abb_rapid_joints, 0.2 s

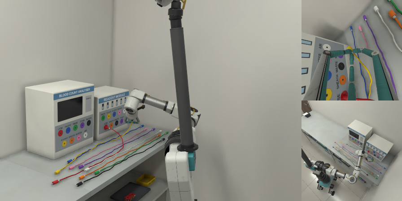R joints 80 99 -54 101 -138 94 74, 441 -793 1006, 14 -79 -59, -11 58 -81, 4, tips 0 -6 198, 8 6 199, -8 5 199. Torso joints 221. Base. Camera -2 1280 1660, 15 -96 -23, -98 -17 6
MoveAbsJ [80.2,99.1,-54.5,101.0,-137.5,93.9,73.6], vmax, fine, tool0;
g_MoveTo 4.2;
Set_thumb [0.0,-6.2,198.2];
Set_index [8.0,5.5,199.2];
Set_middle [-8.3,4.8,199.4];
Set_torso [221.1];
Set_base [0.0,0.0,0.0];

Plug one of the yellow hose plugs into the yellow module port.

MoveAbsJ [81.8,105.9,-55.1,106.0,-130.5,83.6,65.8], vmax, fine, tool0;
g_MoveTo 0.0;
Set_thumb [0.0,2.7,195.2];
Set_index [-5.0,-2.2,194.0];
Set_middle [5.1,-3.1,193.8];
Set_base [0.1,0.0,0.0];
